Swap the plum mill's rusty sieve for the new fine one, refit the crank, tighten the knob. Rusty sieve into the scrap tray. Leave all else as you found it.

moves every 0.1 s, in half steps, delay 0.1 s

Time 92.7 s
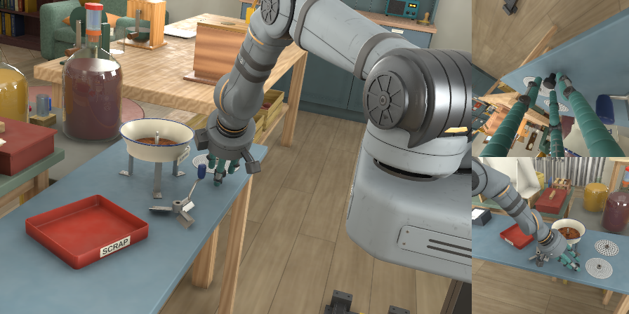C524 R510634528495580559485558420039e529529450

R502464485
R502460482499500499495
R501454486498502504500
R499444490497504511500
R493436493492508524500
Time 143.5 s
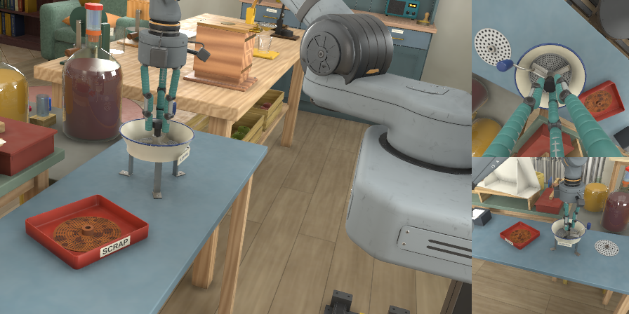C524 R473607522500600500581500442026e507502485

R501498501500604500500
R501500501500604500500
R501500501500606500500
R501500501500606500500
R501500501500606500500
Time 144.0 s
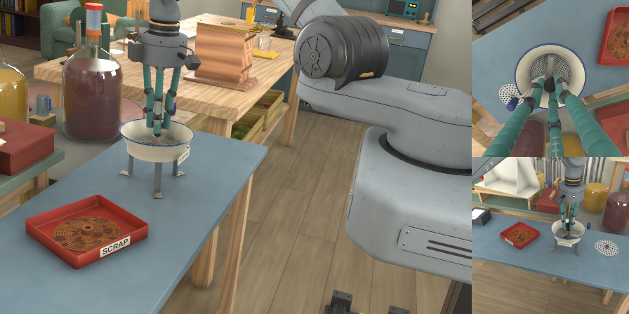C524 R473607522500600500496500400026e505504483

R501500501501606501500
R501498501501606501500
R501498501500604500500
R501500501500604500500
R501500501503606500500
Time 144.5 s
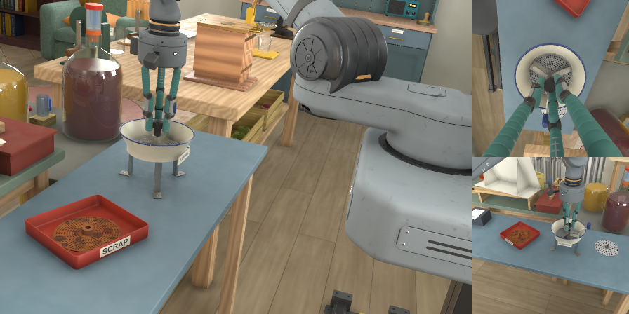C524 R473607522500600499414500449026e505506481

R501500501501606499500
R501500501500606500500
R501498501501602499500e498514486
R501498501501590499500
R501498501501578499500
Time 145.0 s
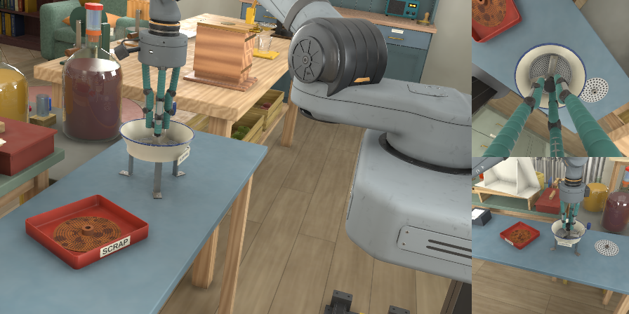C524 R473607522500600499409500542026e504509479

R501498501501572499500
R501498501501572499500
R501498501501572499500
R501498501501572499500
R501498501501570499500
